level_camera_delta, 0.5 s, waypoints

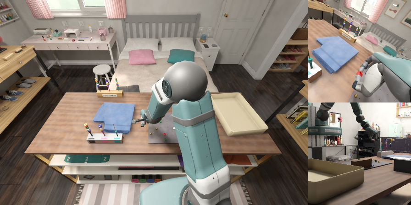R -81 700 507, -25 97 -3, -11 0 99, 4, tips 18 33 106, 18 59 108, 6 45 63. Base. Head -8 47. Camera 1680, 0 72 70, 100 0 0

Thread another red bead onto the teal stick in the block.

R380469478500476501496t500504498i501493497m500500500 B500500500
